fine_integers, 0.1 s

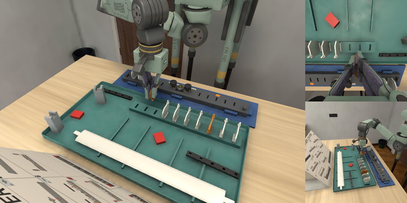R 619 42 81, 1 0 -100, 12 -99 0, 2. Base. Camera 1009 312 468, -61 -42 -67, -55 83 -2
61924,4167,8103,31321,1907,114,170,0,0,0

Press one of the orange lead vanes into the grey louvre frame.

57573,200,8643,31320,1894,12,1,-10,10,0
